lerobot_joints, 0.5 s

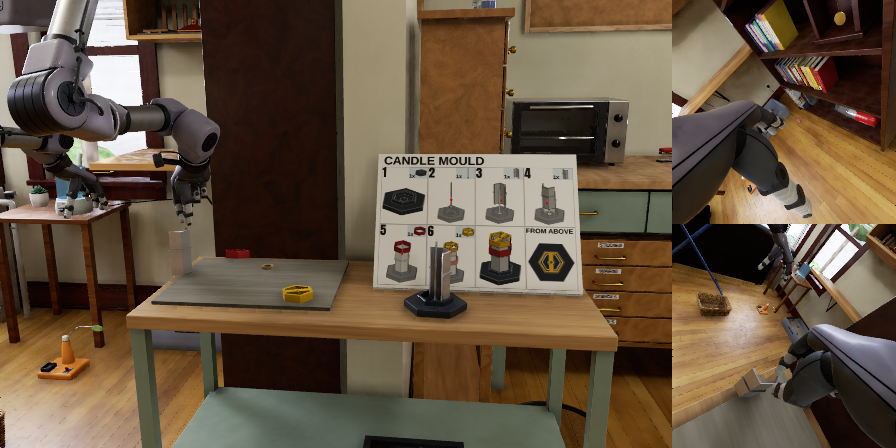R joints -41 11 129 38 -63 -57, 208 -215 136, 3 0 -100, 57 82 2, 2, tips 15 34 124, 22 59 125, 5 43 74, -11 40 66, -27 37 59. L joints -30 -10 111 -6 -44 -5, 299 223 95, 0 0 -100, -100 0 0, 96, tips 15 12 123, 26 -105 124, 5 -106 125, -16 -106 122, -40 -102 103. Torso joints 659. Base. Camera -806 -1152 443, 85 47 -24, 48 -88 -2
{"right_j1.pos": -40.5, "right_j2.pos": 10.8, "right_j3.pos": 128.6, "right_j4.pos": 38.5, "right_j5.pos": -62.8, "right_j6.pos": -57.4, "right_grip.pos": 3, "right_thumb_x.pos": 15.2, "right_thumb_y.pos": 33.9, "right_thumb_z.pos": 124.4, "right_index_x.pos": 21.5, "right_index_y.pos": 59.3, "right_index_z.pos": 125.2, "right_middle_x.pos": 5.0, "right_middle_y.pos": 43.3, "right_middle_z.pos": 74.1, "right_ring_x.pos": -11.3, "right_ring_y.pos": 39.9, "right_ring_z.pos": 65.8, "right_little_x.pos": -27.0, "right_little_y.pos": 37.4, "right_little_z.pos": 59.4, "left_j1.pos": -29.5, "left_j2.pos": -10.3, "left_j3.pos": 110.8, "left_j4.pos": -5.9, "left_j5.pos": -44.1, "left_j6.pos": -5.2, "left_grip.pos": 100, "left_thumb_x.pos": 15.0, "left_thumb_y.pos": 12.0, "left_thumb_z.pos": 123.1, "left_index_x.pos": 25.9, "left_index_y.pos": -105.4, "left_index_z.pos": 124.4, "left_middle_x.pos": 5.0, "left_middle_y.pos": -106.2, "left_middle_z.pos": 125.3, "left_ring_x.pos": -16.1, "left_ring_y.pos": -106.3, "left_ring_z.pos": 121.7, "left_little_x.pos": -39.7, "left_little_y.pos": -102.0, "left_little_z.pos": 103.2, "t1.pos": 658.5, "forward.pos": 0.0, "left.pos": 0.0, "turn_left.pos": 0.0}

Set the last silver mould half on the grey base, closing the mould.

{"right_j1.pos": -39.1, "right_j2.pos": 10.8, "right_j3.pos": 127.2, "right_j4.pos": 39.1, "right_j5.pos": -64.3, "right_j6.pos": -58.0, "right_grip.pos": 6, "right_thumb_x.pos": 15.2, "right_thumb_y.pos": 30.9, "right_thumb_z.pos": 124.4, "right_index_x.pos": 21.5, "right_index_y.pos": 61.3, "right_index_z.pos": 125.2, "right_middle_x.pos": 5.0, "right_middle_y.pos": 43.4, "right_middle_z.pos": 73.4, "right_ring_x.pos": -11.4, "right_ring_y.pos": 39.8, "right_ring_z.pos": 65.8, "right_little_x.pos": -27.2, "right_little_y.pos": 37.3, "right_little_z.pos": 59.5, "left_j1.pos": -29.5, "left_j2.pos": -10.3, "left_j3.pos": 110.8, "left_j4.pos": -5.8, "left_j5.pos": -44.1, "left_j6.pos": -5.2, "left_grip.pos": 100, "left_thumb_x.pos": 15.0, "left_thumb_y.pos": 11.9, "left_thumb_z.pos": 123.1, "left_index_x.pos": 25.9, "left_index_y.pos": -105.4, "left_index_z.pos": 124.4, "left_middle_x.pos": 5.0, "left_middle_y.pos": -106.2, "left_middle_z.pos": 125.3, "left_ring_x.pos": -16.1, "left_ring_y.pos": -106.3, "left_ring_z.pos": 121.7, "left_little_x.pos": -39.7, "left_little_y.pos": -102.0, "left_little_z.pos": 103.2, "t1.pos": 658.5, "forward.pos": -0.2, "left.pos": 0.0, "turn_left.pos": 0.0}
